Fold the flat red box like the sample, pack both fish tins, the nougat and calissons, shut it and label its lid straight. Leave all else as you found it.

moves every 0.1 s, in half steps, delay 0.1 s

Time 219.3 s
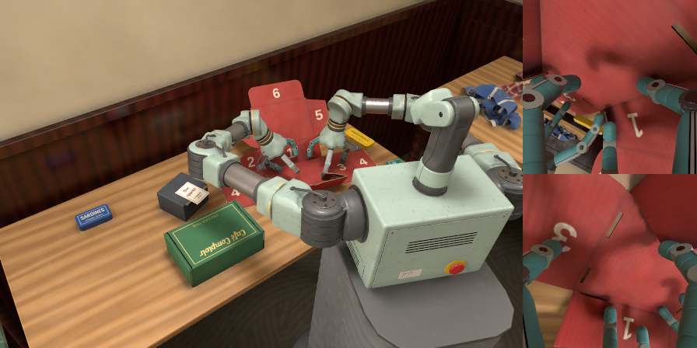C542 R555743539487599496407486466119t500433647i558535647m442534647e628676518 L524742536556582513417556508072t500542646i539477647m461477647e463679465

hold
Ri502499500
hold
hold
R512498505t500508500i494496500m507495500
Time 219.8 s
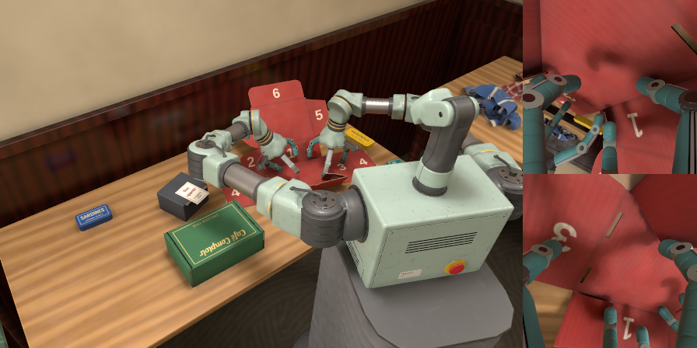C542 R555743539487599496407486466119t500433647i559534647m442534646e629676518 L523742536556582513417556508072t500542646i539477647m461477647e463679465

R522498508t500512500i491494500m511493501
R534496513i491494500m511493501
R541496513t500506500i491494500m511493500
R545496514t500503500i490495500m510494500 Lt500521502
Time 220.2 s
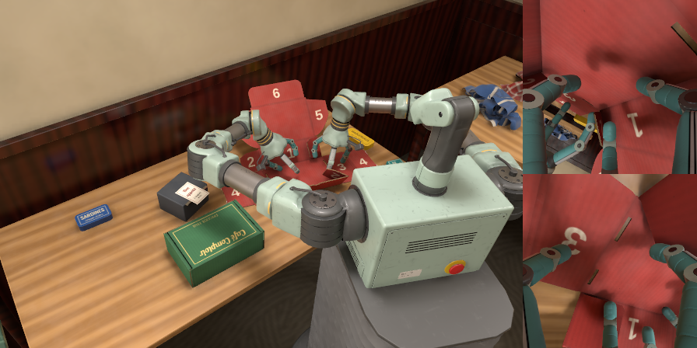C542 R559743541487599496407486466095t500444647i549528647m453528647e631676518 L523742536556582513417556508072t500542646i539477647m461477647e463679465

R548496514t500504500i490495499m510494496
R550496516t500507500i490494495m510494491
R550494518499500502500t500508500i490494490m511494487 Lt500521501
R550494518t500511495i489493487m506496492
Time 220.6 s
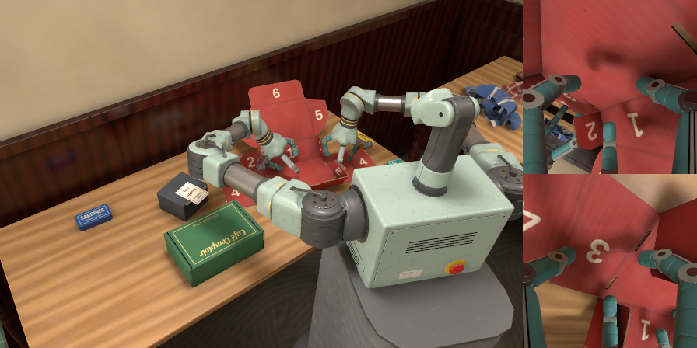C542 R567742544487599496407486466070t500450647i536521644m467519640e638675518 L524742536556582513417556508072t500542646i539477647m461477647e463679465

R548494517t500512491i496498494m504498494
R550494516499500502500t500512489i496498496m502499498
R550494516499500504500t500510493m503498498
R550492518t500509499i490494494m509495495
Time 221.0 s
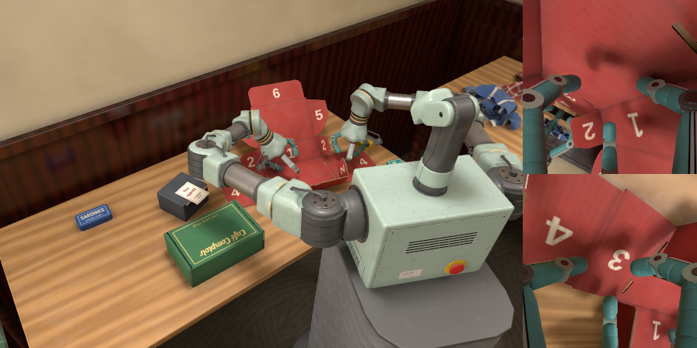C542 R575742547486599495407485466049t500466637i528516634m473516633e645675518 L524742536556582513417556508072t500542646i539477647m461477647e463679465

R550492518499500504500t500498501i499500499m500499500
R548492517499500504500t500499497m498501501
R550494518498500506500t500501497i499500499m500500501
R550496518498500506500t500501497i502501501m498501501
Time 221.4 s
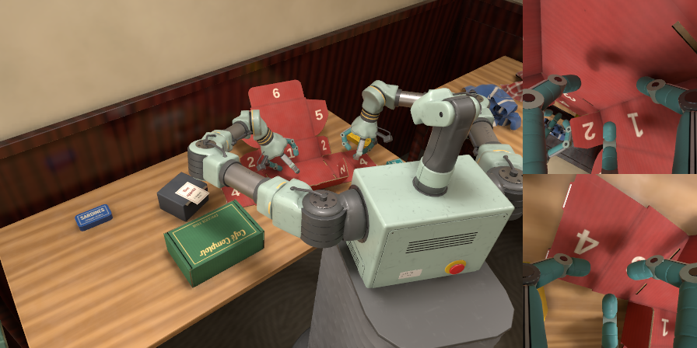C542 R583741550483598494408482466044t500468634i525515632m475514632e652675518 L524742536556582513417555508073t500543646i539477647m461477647e463679465

R548500517496500505500
R545508514496500505500
R539516512499500504500m499501500
R526524509 Lt500520501
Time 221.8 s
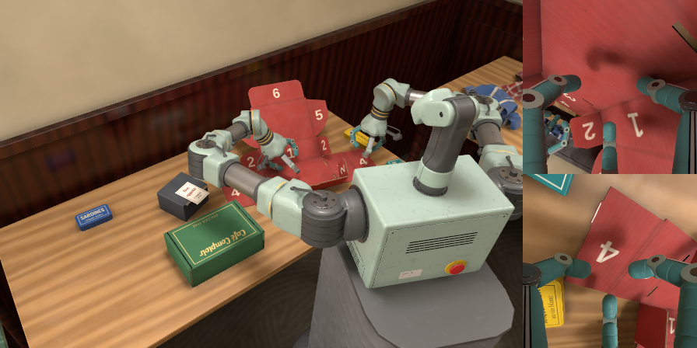C542 R591741553480598492408479466045t500469633i526515633m474515633e659675516 L524742536556582513417555508073t500543646i539477647m461477647e463679465

R516524506
R506518502
R503510500
Lt500520501
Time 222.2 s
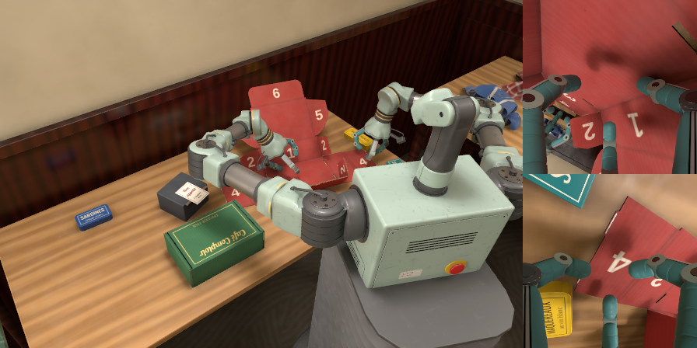C542 R594745554479597493408478466046t500469633i526516633m474515633e661678515 L524742536556582513417555508073t500543646i539477647m461477647e463679465

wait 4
R498498499
hold
R497496497
hold
R498498499
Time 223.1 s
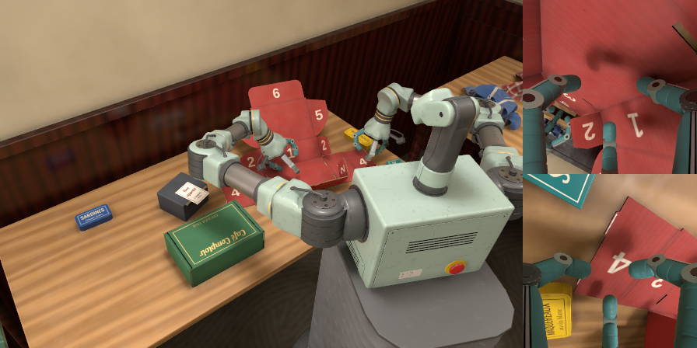C542 R594745554479598493408478466046t500469633i526516633m474515633e661678515 L524742536556582513417555508073t500543646i539477647m461477647e463679465

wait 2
R504510501499500502500
R506522502
R504530501
R500528500
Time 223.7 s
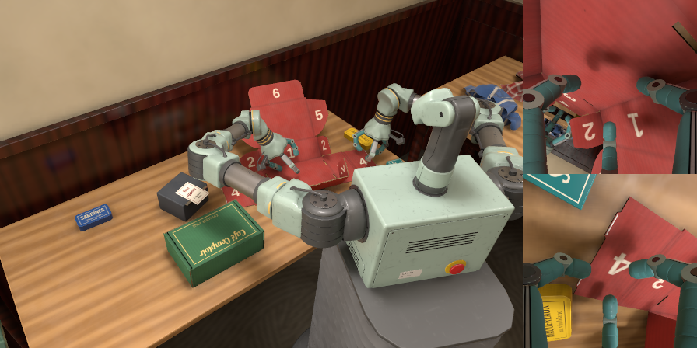C542 R594747554479597492409477466046t500469633i526516633m474515633e661679515 L524742536556582513417556508073t500543646i539477647m461477647e463679465

R494518498
R490508497
R487500494
R485500493
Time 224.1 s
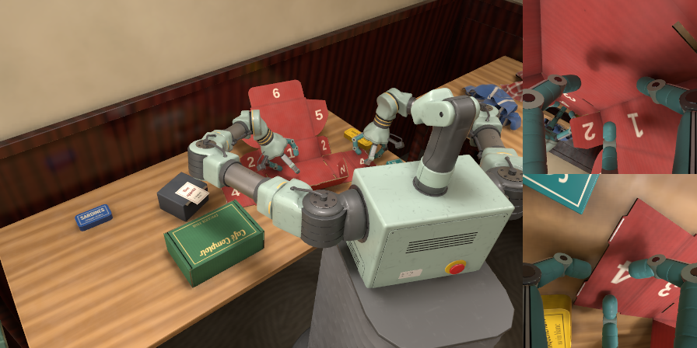C542 R594750554478597492409477467045t500469632i526516633m474515633e661681515 L524742536556582513417555508073t500543646i539477647m461477647e463679465

Lt500519502
hold
hold
R491500495
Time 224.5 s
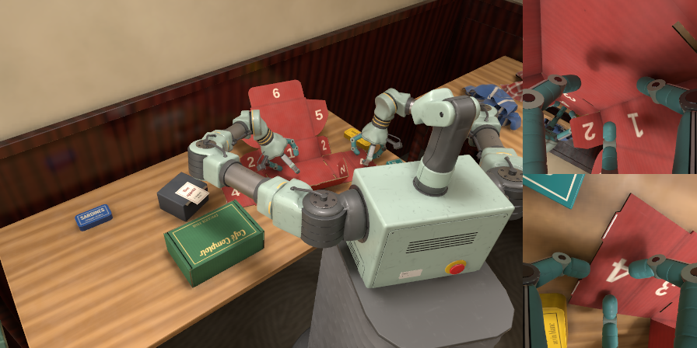C542 R592750554479597493408477467046t500468632i526516633m474515633e660681515 L524742536556582513417555508073t500543646i539477647m461477647e463679465

R487500494498500499500t500502500
hold
Rt500504500
Rt500505500
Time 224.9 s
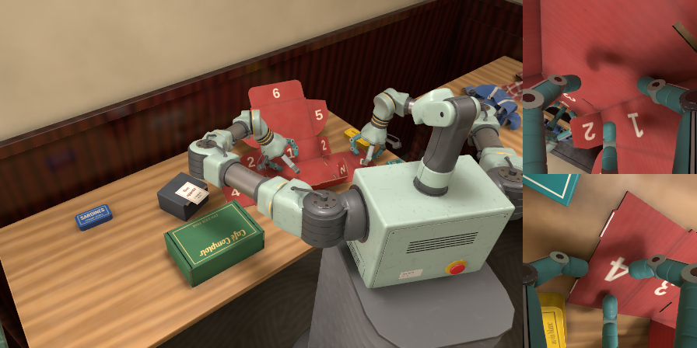C542 R592750553480598492408478467048t500466633i526516633m474515633e659681516 L524742536556582513417555508073t500543646i539477647m461477647e463679465

Rt500506499
Rt500507499
hold
R490502494t500508499
hold
R488500493499498504500t500509498
R488494493498498506500
R488488493497500510500t500510497 Lt500518502
R487480494495500512500
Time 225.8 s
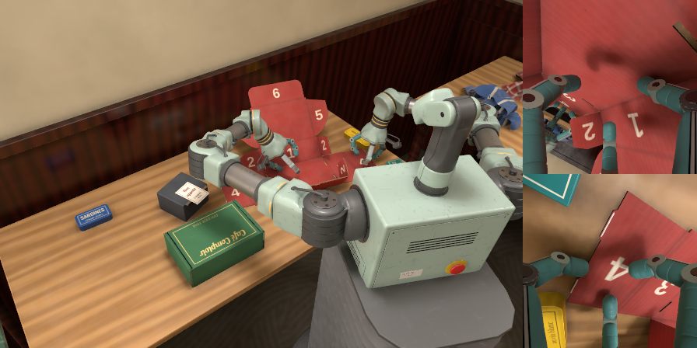C542 R592750553479597492408478467048t500466634i526516633m474515633e659681516 L524742536556582513417555508073t500543646i539477647m461477647e463679465

R485472493496500515500t500511496
R482464493494498513500t500512496
R475456489495498512500
R466450487495498512500t500513495
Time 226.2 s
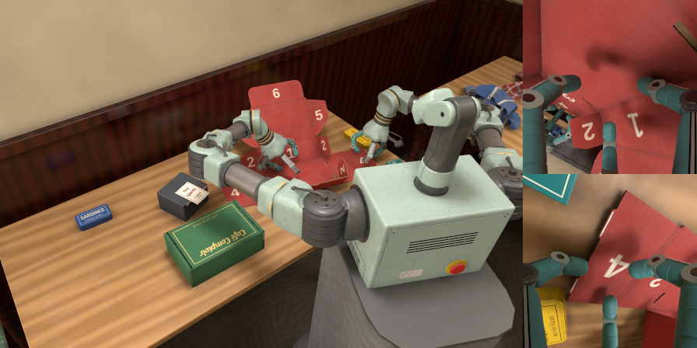C542 R592747553473596490410471468048t500466635i526516633m474515633e662681515 L524742536556582513417555508073t500543646i539477647m461477647e463679465

R456450484496498515500
R449454480496498515500t500513496 Lt500517502
R444460479494498516500t500512497 Lt500516502
R438470477494498513500
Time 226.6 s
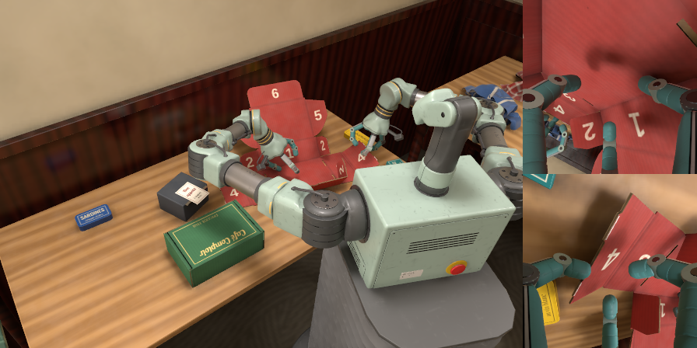C542 R588738552467594489412465469044t500471630i526516633m474515633e662678515 L523742536555582513417555507074t500545646i539477647m461477647e463678465

R449482480495498512500t500503503 Lt500515502
R466492487t500497505 Lt500515502
Rt500493506
R496502499497500503500t500491506
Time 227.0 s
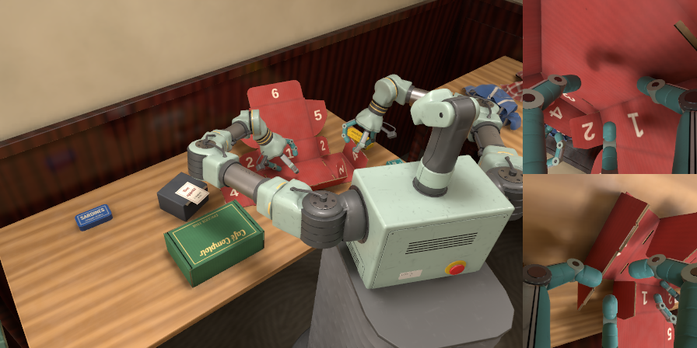C542 R579733549462591486414459469037t500481628i526516633m474515633e659678516 L523742536555582513417555507073t500543646i539477647m461477647e463678465

Rt500489506
R498506499499500502500t500489506
Rt500490506
Rt500491505
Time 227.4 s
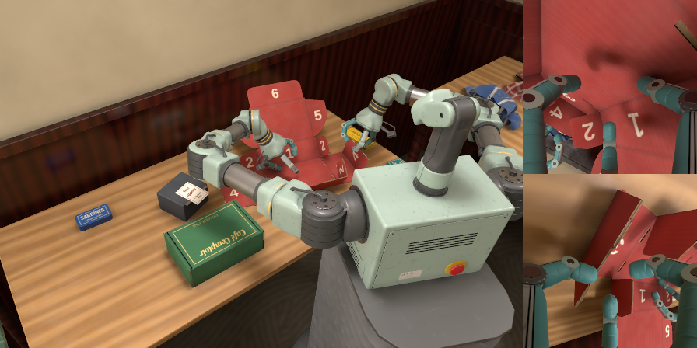C542 R579732549461591486415458469041t500476629i526516633m474515633e659678516 L523742536555582513417555507073t500543646i539477647m461477647e463678465

Rt500491505
Lt500516501
hold
Rt500493505
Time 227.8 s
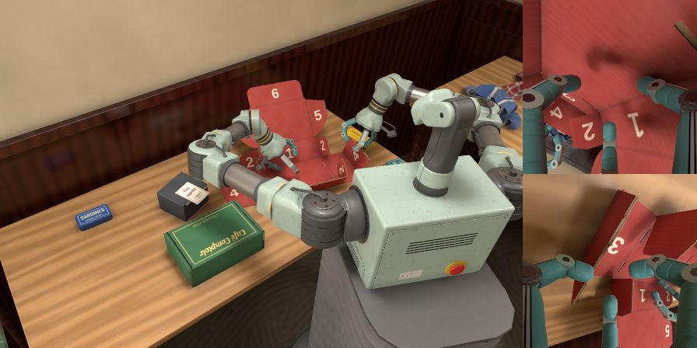C542 R579732549461591486414458469044t500472630i526516633m474515633e659678516 L523742536555582513417555507073t500543646i539477647m461477647e463678465

Lt500515502
R506502502t500490510i506503506m493504507
R526482509497500503500t500479519i510506512m490506513
R551472514495500512500t500468518i511506510m489506510
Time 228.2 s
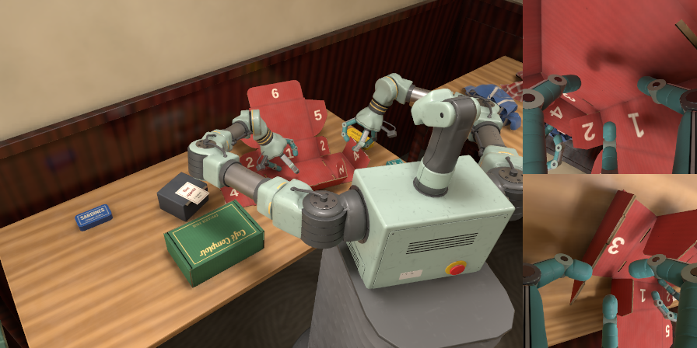C542 R579732549461591486414459469047t500470631i528516635m472516634e659677516 L523742536555582513417555507073t500544646i539477647m461477647e463678465

R571480518490500528500i510506507m491505507 Lt500514502
R580502517485500542500t500490502m494503503
R577524515483500548500t500507499
R550548506484500547500t500510498
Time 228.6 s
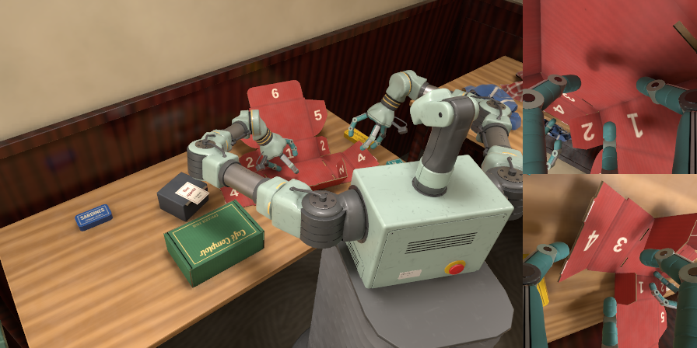C542 R589728551451585482420447471087t500440649i541524646m459524646e668679513 L523742536555582513417555507072t500542646i539477647m461477647e463678465

R507560495487500541500t500509498
R466554485490500531500t500504499 Lt500515502
R434536476493500520500 Lt500515502
R418516470498500509500
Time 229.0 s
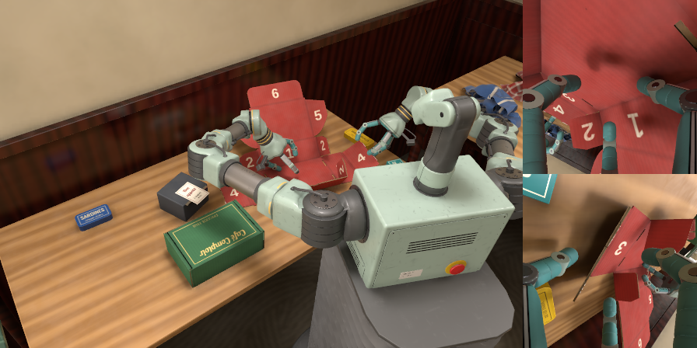C542 R592736551432569475435427477081t500451647i542524646m458524647e674691509 L523742536555582513417555507073t500543646i539477647m461477647e463678465

R414504469501500496500
R415498468507500482500
R418490470510500469500
R421482470515500460500
